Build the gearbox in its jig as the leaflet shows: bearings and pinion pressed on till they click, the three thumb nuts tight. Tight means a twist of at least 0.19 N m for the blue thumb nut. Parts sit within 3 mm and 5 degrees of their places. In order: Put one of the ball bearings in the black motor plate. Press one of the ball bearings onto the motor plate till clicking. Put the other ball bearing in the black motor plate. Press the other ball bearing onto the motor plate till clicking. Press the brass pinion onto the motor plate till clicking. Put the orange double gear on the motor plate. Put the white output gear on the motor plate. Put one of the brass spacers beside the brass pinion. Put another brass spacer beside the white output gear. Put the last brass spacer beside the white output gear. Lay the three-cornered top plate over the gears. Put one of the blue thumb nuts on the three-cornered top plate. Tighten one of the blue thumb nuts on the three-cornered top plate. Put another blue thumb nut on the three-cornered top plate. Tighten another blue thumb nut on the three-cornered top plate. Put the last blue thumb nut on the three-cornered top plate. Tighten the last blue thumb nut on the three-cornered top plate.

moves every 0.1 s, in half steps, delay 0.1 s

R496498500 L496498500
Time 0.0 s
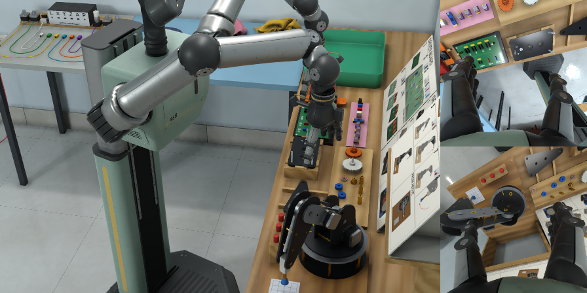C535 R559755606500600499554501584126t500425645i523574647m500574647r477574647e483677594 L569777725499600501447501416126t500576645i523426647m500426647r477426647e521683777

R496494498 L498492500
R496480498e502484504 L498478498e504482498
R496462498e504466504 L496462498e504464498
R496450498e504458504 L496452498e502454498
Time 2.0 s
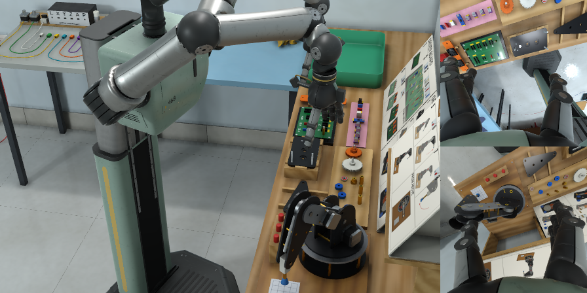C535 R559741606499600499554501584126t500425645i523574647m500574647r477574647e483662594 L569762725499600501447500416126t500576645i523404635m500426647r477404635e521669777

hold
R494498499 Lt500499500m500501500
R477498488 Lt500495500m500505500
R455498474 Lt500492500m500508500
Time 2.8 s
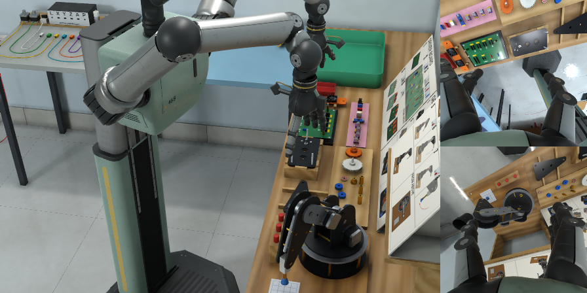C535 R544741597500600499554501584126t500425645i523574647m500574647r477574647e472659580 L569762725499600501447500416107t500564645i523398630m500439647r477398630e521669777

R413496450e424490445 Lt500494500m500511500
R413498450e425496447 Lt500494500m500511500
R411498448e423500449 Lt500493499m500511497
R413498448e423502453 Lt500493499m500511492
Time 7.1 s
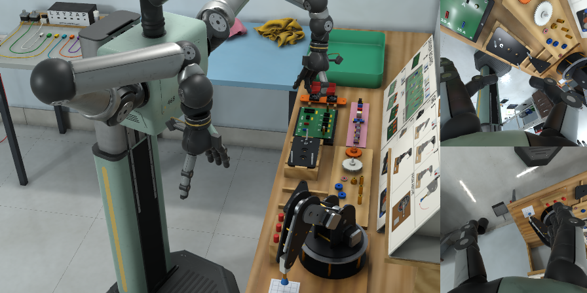C535 R482740560500600499554501584126t500425645i523574647m500574647r477574647e409666549 L569785717488594469542476413051t500535630i523400631m500467632r477402633e527709792

L497534444500468520500e548554475
L496528440502470520500e549546469
L494524442506472518500e549538463
Re500498500 L495522444510474517500e552528459
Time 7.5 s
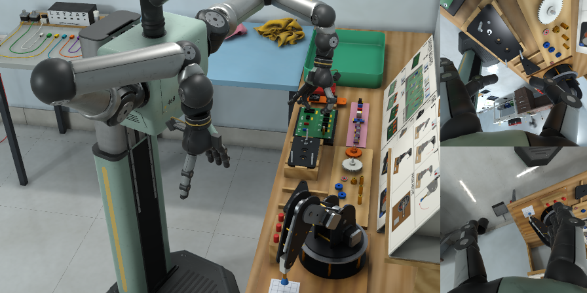C535 R482740560500600499554501584126t500425645i523574647m500574647r477574647e409666549 L569791706483592466563484424051t500535630i523400631m500467632r477402633e535717787

L499518446511474515500e554520455
L503512443515474513500e557508448
L503510451517476508500e555498448
L506506463518478504500e546490451
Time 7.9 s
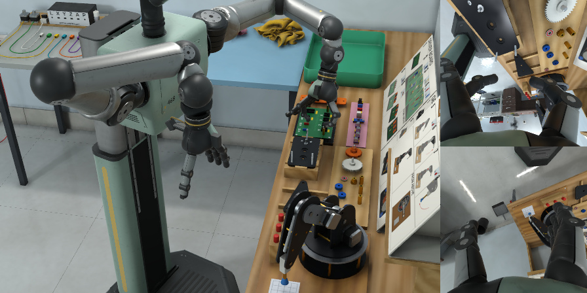C535 R482740560500600499554501584126t500425645i523574647m500574647r477574647e409666549 L569796694478593470578498437051t500535630i523400631m500467632r477402633e546722778

L507502471520480502500e543484450
L512498475520480498500e540478452
L514496481518480496500e530474455
L517494488518480496500e526468457
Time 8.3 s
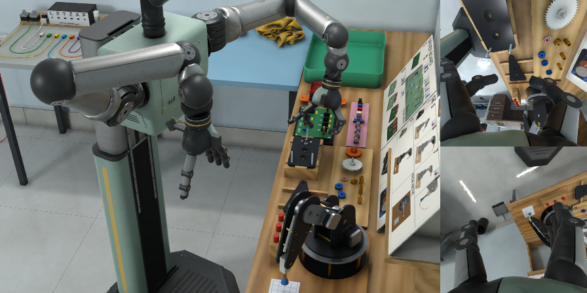C535 R482740560500600499554501584126t500425645i523574647m500574647r477574647e409666549 L572797687482597482588508453051t500535630i523400631m500467632r477402633e556717765

L519490492518480494500e524472456
L520488494517482492500e521470464
L518490498515484491500e515470468
L518488500513486491500e511472473
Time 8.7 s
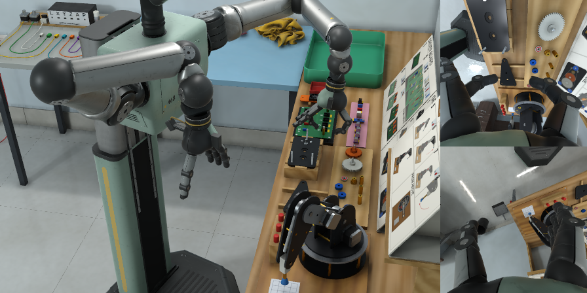C535 R482740560500600499554501584126t500425645i523574647m500574647r477574647e409666549 L576795686487599492593509466051t500535630i523400631m500467632r477402633e560712759

L514486503509488493500e508476477
L510490503507490493500e506480479
L508492503508494495500e506484483
L506494503504496498500e505492485
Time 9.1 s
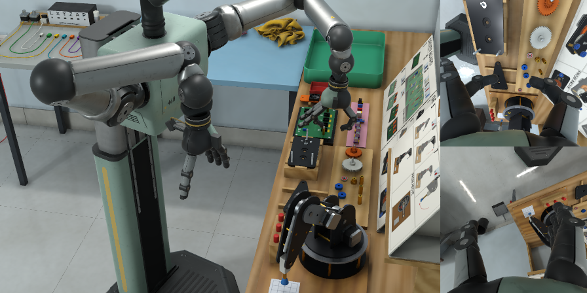C535 R482740560500600499554501584126t500425645i523574647m500574647r477574647e409666549 L580793686494600499597505476051t500535630i523400631m500467632r477402633e561706755

L502496502502498498500e502496496
hold
hold
hold
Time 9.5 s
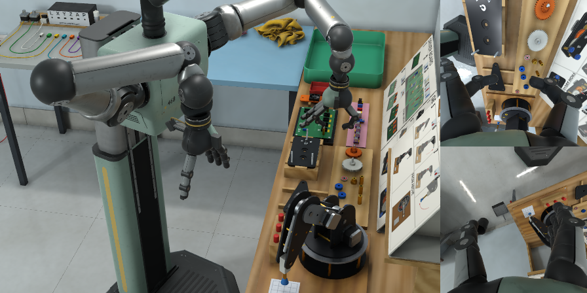C535 R482740560500600499554501584126t500425645i523574647m500574647r477574647e409666549 L582792687496600501597504477051t500535630i523400631m500467632r477402633e561705753

hold
hold
hold
L500500500
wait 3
L506524495500522500500t500497499i500498498m500503499e506492483
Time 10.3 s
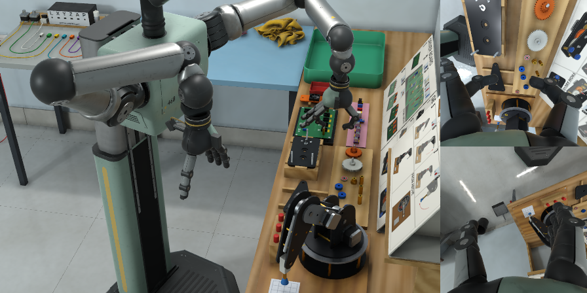C535 R482740560500600499554501584126t500425645i523574647m500574647r477574647e409666549 L582792687496600501597505477051t500535630i523400631m500467632r477402633e562705753

L513554489500548498500t500495499m500505499e513494469
L522582480500574498500m500505499e522512454
L530606475500594498500m500504499e527534443
L532616475498604498500m500505500
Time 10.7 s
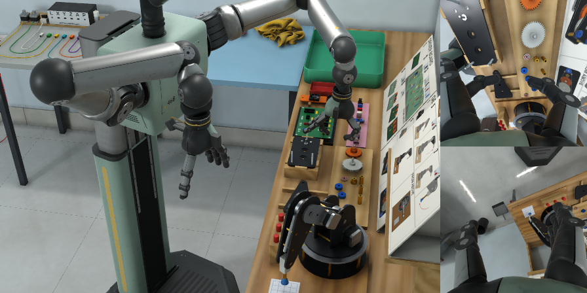C535 R481740560500600499554501584126t500425645i523574647m500574647r477574647e409666549 L585803684496600503584505446044t500532629i523400632m500471631r477402633e564705747

L528612477498600498500t500496500m500505500
L521588484498572496500t500497499m500502499
L509560491498542496500t500491497i500499499m500509496r500498498
L504530496498520498500t500498500i500497497m500501500r500495496
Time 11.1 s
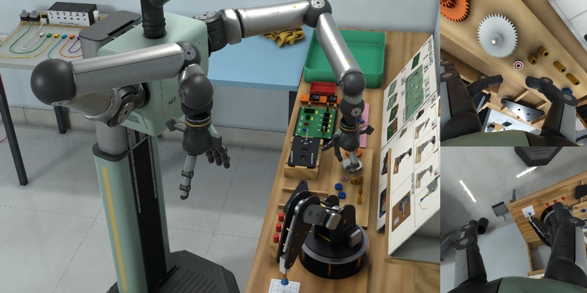C535 R482740560500600499554501584126t500425645i523574647m500574647r477574647e409666549 L591827679498600505530505405036t500529629i523400632m500475630r477402633e569714734

Lt500499500i500497497m500504500r500496496
Lt500495498i500500499m500509497r500498498
Lt500501501i500496497m500499501r500496497
Lt500500501m500496502
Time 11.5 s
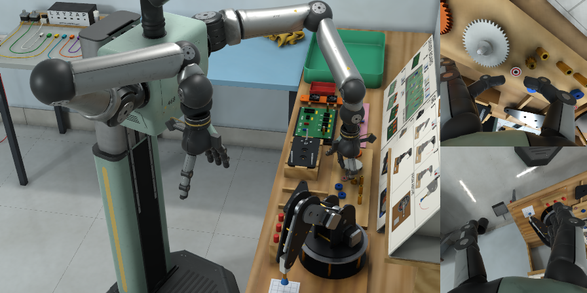C535 R482740560500600499554501584126t500425645i523574647m500574647r477574647e409666549 L592831679499600504521504402027t500525628i523402633m500481629r477402633e570716732

Li500493494m500493503r500493494
Li500496496r500496496
hold
L498500502
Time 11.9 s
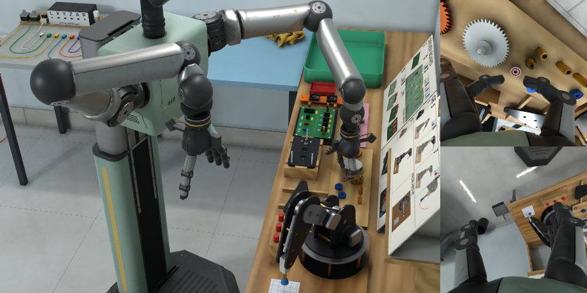C535 R482740560500600499554501584126t500425645i523574647m500574647r477574647e409666549 L592831679499600504522504402030t500525629i523398630m500477631r477398630e569716732

L496510500
L494522499500498498500
L494528499
L496526500
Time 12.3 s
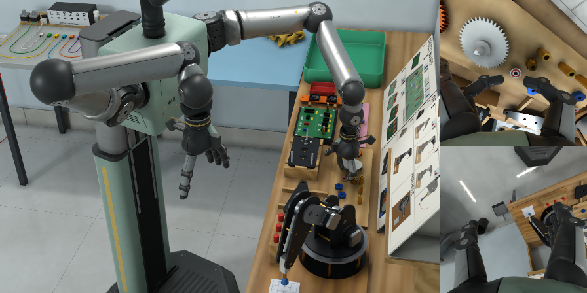C535 R482740560500600499554501584126t500425645i523574647m500574647r477574647e409666549 L592835678499600504522504403030t500525629i523397629m500477631r477397629e570719731

L498518502
L498508502
L500502500
hold
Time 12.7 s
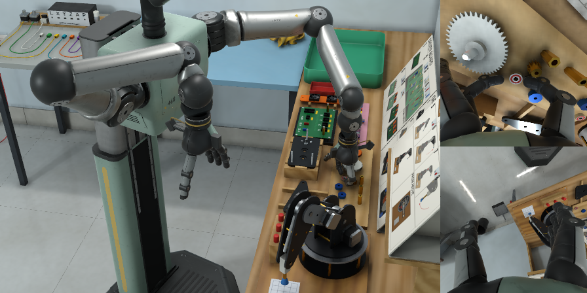C535 R482740560500600499554501584126t500425645i523574647m500574647r477574647e409666549 L591838679499600504522504403030t500525629i523397629m500477631r477397629e570720730

L498498500
hold
Lt500497500m500502500
Lt500494500m500505500
hold
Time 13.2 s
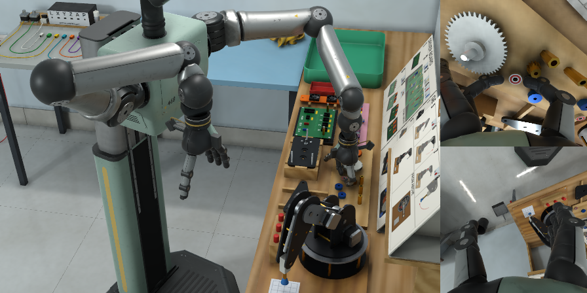C535 R482740560500600499554501584126t500425645i523574647m500574647r477574647e409666549 L591838678499600504522504403029t500524629i523397629m500478631r477397629e570720730

Lm500505500
Lt500497500m500505500
Lm500505500
Lt500497500m500505500
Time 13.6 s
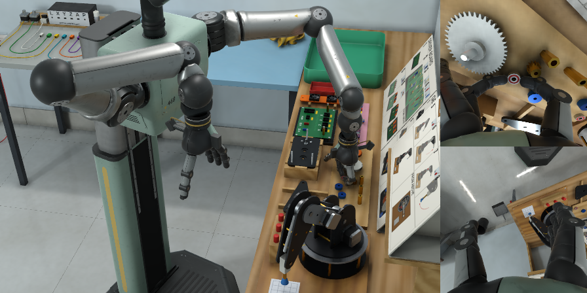C535 R482740560500600499554501584126t500425645i523574647m500574647r477574647e409666549 L592838678499600504522504403018t500519629i523397629m500483631r477397629e570720730

Lt500499498i500501501m500504498r500501501
Lt500493495i500503503m500512492r500504503
Lt500489492i500506505m500519487r500506505
Lt500491495i500506505m500514492r500506505
Lt500490495i500506505m500517491r500506504
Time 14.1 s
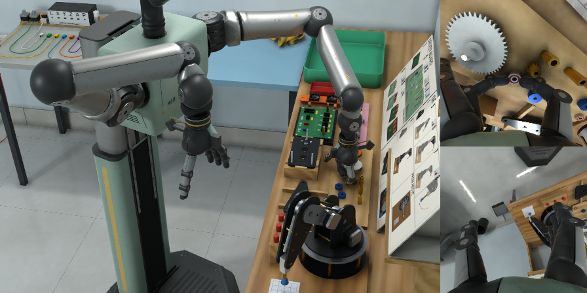C535 R482740560500600499554501584126t500425645i523574647m500574647r477574647e409666549 L592838678499600504522504403015t500518628i523400631m500486630r477400631e570720730

Lt500489494i500506505r500506505
Li500507505m500519490r500506504
Lt500488493i500507505m500519488r500506504
L498498500t500487493m500520488r500507504
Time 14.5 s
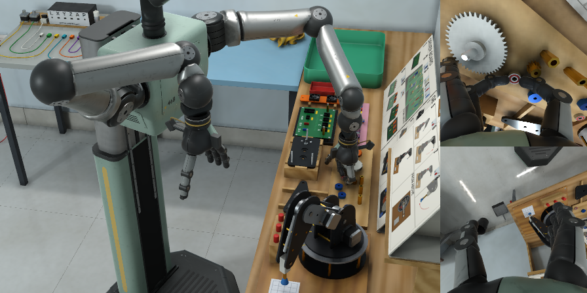C535 R482740560500600499554501584126t500425645i523574647m500574647r477574647e409666549 L591838678499600504522504403014t500518629i523407637m500486630r477408637e570720730

L498492500t500486492i500506504m500521487r500506504
L498480500
L498458502500500500500i500505503m500522485r500505503
L495436507500498500500t500485491i500504502m500523484r500506503
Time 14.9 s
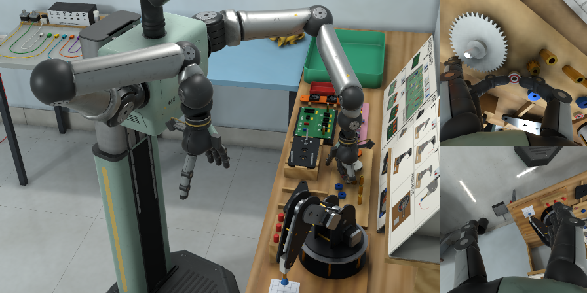C535 R482740560500600499554501584126t500425645i523574647m500574647r477574647e409666549 L591836678500600504522504403014t500518629i523411640m500486631r477414641e570719731

L478426524500480500500
L458432546500460502500i500504502m500524483r500504502
L440454568500444502500i500505502r500503501
L427478581500432502500
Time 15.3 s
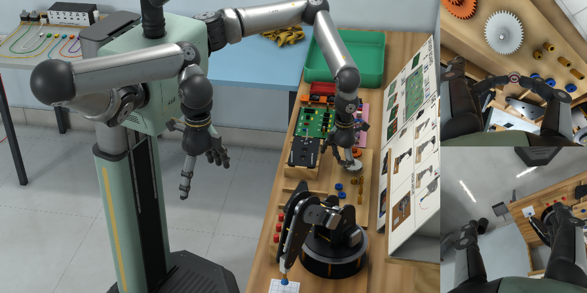C535 R482740560500600499554501584126t500425645i523574647m500574647r477574647e409666549 L587822683499600504537504407014t500518629i523416642m500486631r477420644e567713742

L424490586500428502500i500504502r500502501
L426494585500428502500
L433508577502436502500
L444524564502446502500
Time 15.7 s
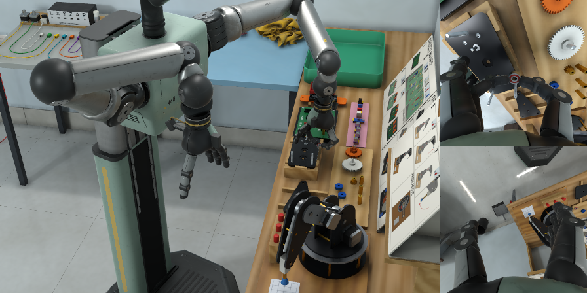C535 R482740560500600499554501584126t500425645i523574647m500574647r477574647e409666549 L571819701497600502579503439014t500518629i523420644m500486631r477422645e557716764

L465536537500468502500
L485540513500488502500
L496526502
hold
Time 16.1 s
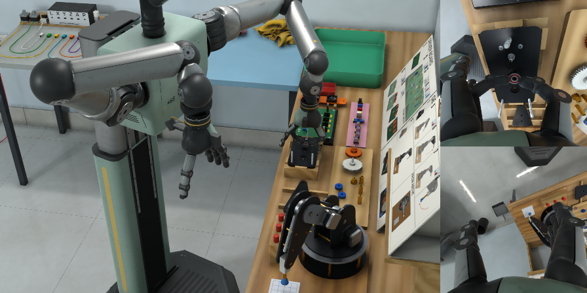C535 R481740560500600499554501584126t500425645i523574647m500574647r477574647e409666549 L563826711496600502592504462014t500518629i523421645m500486631r477422645e551720772

Li500501500
hold
hold
hold
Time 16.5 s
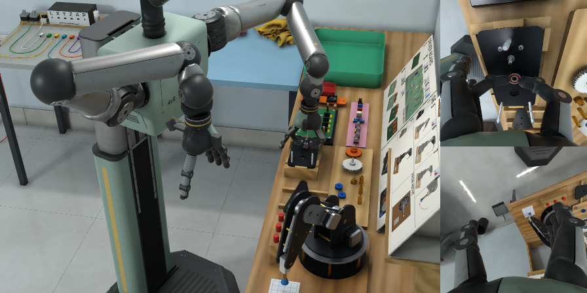C535 R482740560500600499554501584126t500425645i523574647m500574647r477574647e409666549 L563827710496600502592505462014t500518629i523422645m500486631r477422645e551720772

hold
R498500500
hold
L494502497
L489506493
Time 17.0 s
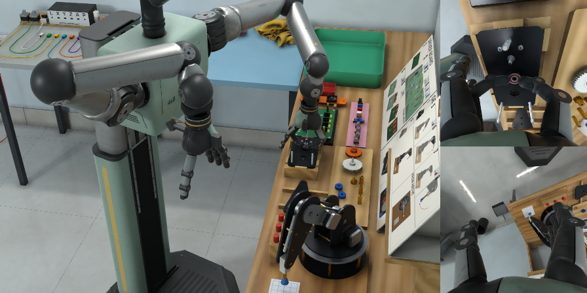C535 R482740560500600499554501584126t500425645i523574647m500574647r477574647e409666549 L563827710496600502592505462014t500518629i523422645m500486631r477422645e551720772

L491504493
hold
hold
hold
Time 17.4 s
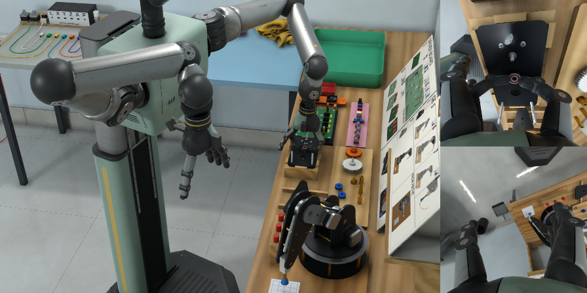C535 R482740560500600499554501584126t500425645i523574647m500574647r477574647e409666549 L562828709496600502592505462014t500518629i523422645m500486631r477422645e552721771

hold
L498500500
L498504500
L498506500
L498504500
L498502500
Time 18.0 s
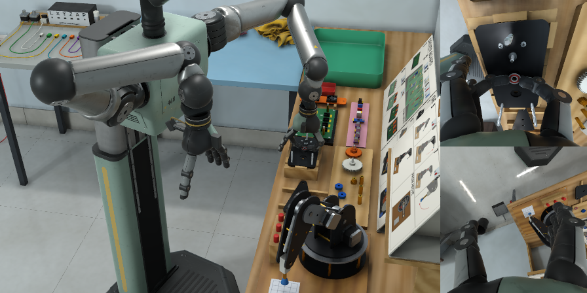C535 R482740560500600499554501584126t500425645i523574647m500574647r477574647e409666549 L562829709496600502592505462014t500518629i523422645m500486631r477422645e552721771

L498502500
hold
hold
hold
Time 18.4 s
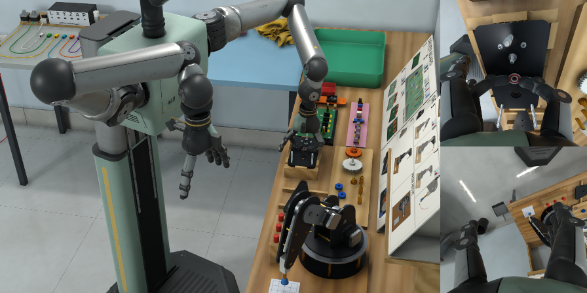C535 R482740560500600499554501584126t500425645i523574647m500574647r477574647e409666549 L562830709496600502592505462014t500518629i523422645m500486631r477422645e552721771

L498500500500496500500t500488493m500519488
Lt500496498m500507497
Lt500501500m500500501
L498498500500502500500m500499500
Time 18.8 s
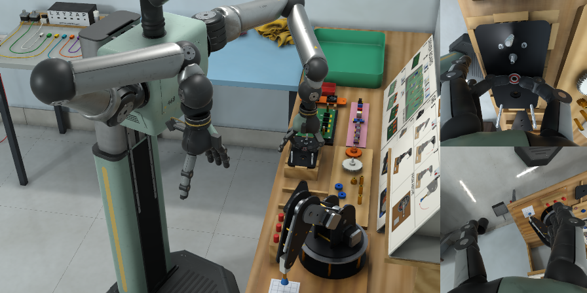C535 R482740560500600499554501584126t500425645i523574647m500574647r477574647e409666549 L562830709496600502593505463014t500518629i523422645m500486631r477422645e552721771

L498494500t500501500
L498490500t500502500m500498500
L498484500t500504500i500497499m500496500r500497499
L498480500500500498500t500505500i500488493m500494500r500487493
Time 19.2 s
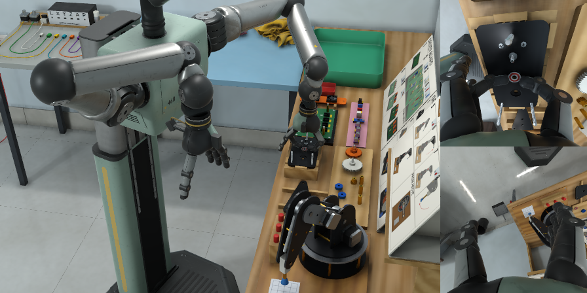C535 R482740560500600499554501584126t500425645i523574647m500574647r477574647e409666549 L562828709495600502592505462017t500519629i523422645m500485631r477422645e552721771

L498486500t500503500i500486492r500484491
Li500486492r500485490
Li500489493r500487491
Li500491493r500490493
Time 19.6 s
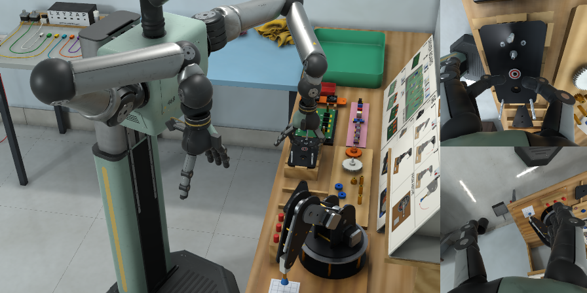C535 R482740560500600499554501584126t500425645i523574647m500574647r477574647e409666549 L562826709496600502593504462026t500523629i523407637m500479631r477406636e551720772

Lt500497500i500492493m500502499r500493494
Lt500494500i500494495m500506499
Lt500495500
Lt500496500m500505500
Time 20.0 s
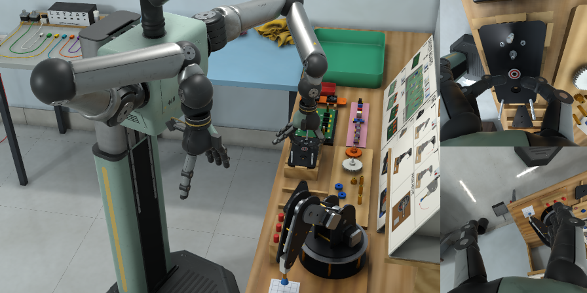C535 R482740560500600499554501584126t500425645i523574647m500574647r477574647e409666549 L562826709496600502593504462020t500520629i523398629m500482630r477401632e551720772

Lt500497500m500505500
Lm500505500
Lt500497500m500505500r500496496
Lt500496500m500505500
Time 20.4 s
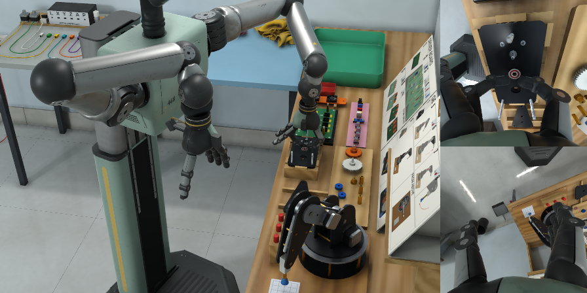C535 R482740560500600499554501584126t500425645i523574647m500574647r477574647e409666549 L562826709496600502593504462010t500516629i523397629m500489630r477402633e551720772

Lt500496500m500505500
Lt500496500m500505500
Lt500495499m500505500
Lt500495499m500503500
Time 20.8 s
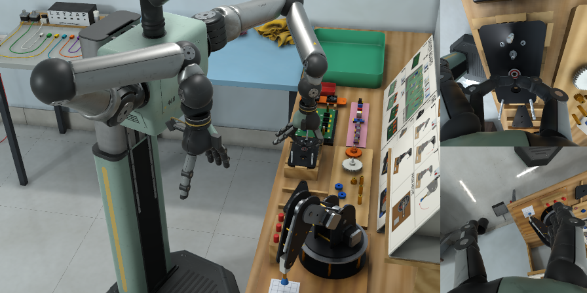C535 R482740560500600499554501584126t500425645i523574647m500574647r477574647e409666549 L562826709496600502593504462002t500513629i523397629m500494630r477402633e551720772

Lt500495499
L498504500t500495500
L498510500t500500499m500502499
L498510500t500499499i500504504m500505498r500498498
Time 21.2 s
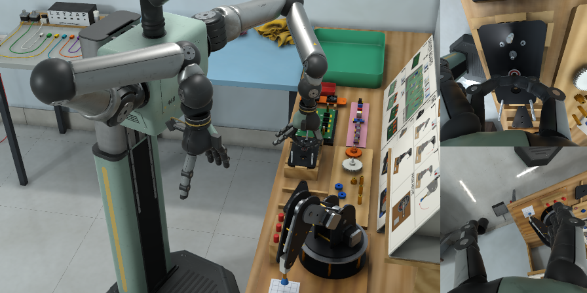C535 R482740560500600499554501584126t500425645i523574647m500574647r477574647e409666549 L562827709496600502593504462000t500509630i523397629m500494631r477402633e551720772

L498508500t500499498i500506505r500499500
L498508500i500506505r500501500
L498510500r500501500
L496512500t500496498i500504503m500507496r500503502
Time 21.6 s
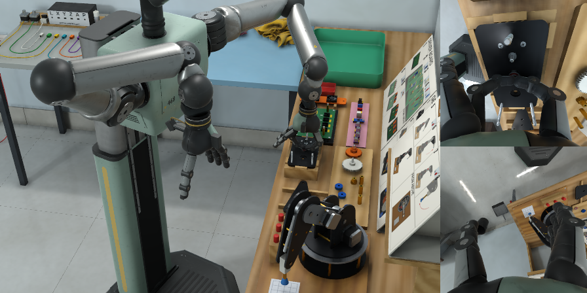C535 R482740560500600499554501584126t500425645i523574647m500574647r477574647e409666549 L562829709496600502593504462000t500510628i523403634m500496630r477403634e552721771

L496516502t500490495i500505504m500515490r500505504
L498518502t500486491i500507505m500522484r500506504
L496520502i500507504r500507504
Li500506504r500507504
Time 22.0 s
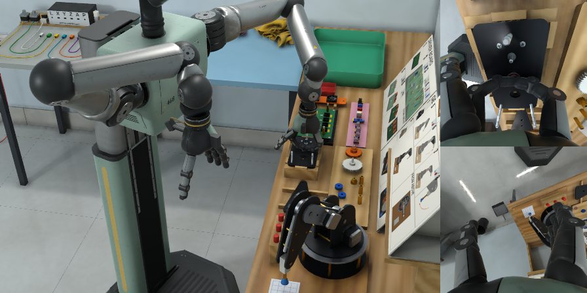C535 R481740560500600499554501584126t500425645i523574647m500574647r477574647e409666549 L562830709497600501593504462000t500508626i523409638m500497628r477409638e552721771

L496518502i500507504r500507504
Li500507504r500506503
Lr500506503
L496514504t500488494m500521487r500505503
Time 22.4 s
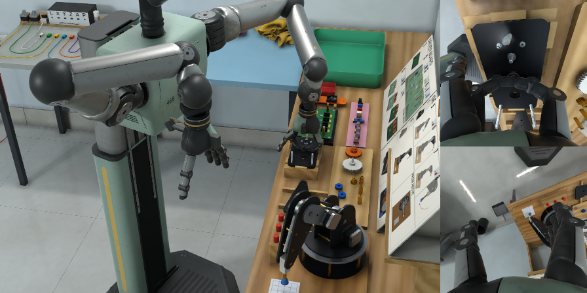C535 R481740560500600499554501584126t500425645i523574647m500574647r477574647e409666549 L562830709497600501593503462000t500508626i523417643m500496627r477417642e552721771

L494494505t500494497i500496498m500512493r500497499
L494470503t500507501i500486492m500494500r500489493
L498440500t500516502i500483488m500481502r500483489
L497422492t500516502i500485489m500480502r500484489e493476509
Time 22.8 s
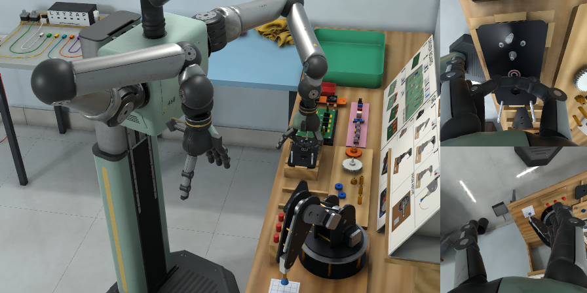C535 R482740560500600499554501584126t500425645i523574647m500574647r477574647e409666549 L562826709496600502592504462000t500511627i523409639m500495628r477413640e551721772

L502436458500496500500r500488492e523470470
L510458417500490502500i500493494m500493501
L516488392502486502500r500497497
L517510380502486502500r500499499
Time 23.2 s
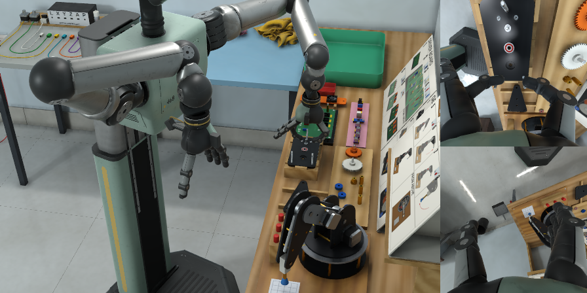C535 R481740560500600499554501584126t500425645i523574647m500574647r477574647e409666549 L563814697496600501594504467030t500524628i523398630m500477630r477398630e556716766

L516520378500486500500
L514520378498484500500e542502377
L515518380498484500500
L517518380500484500500
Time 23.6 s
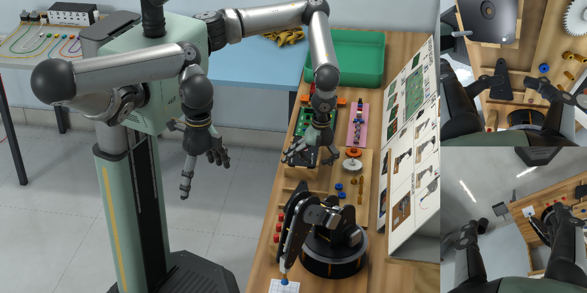C535 R482740560500600499554501584126t500425645i523574647m500574647r477574647e409666549 L568818670495600501598505479031t500525629i523397629m500477631r477397629e568715739

L517520380500484500500
L517520382500486498500
L515522384498486500500
L514524392498486500500
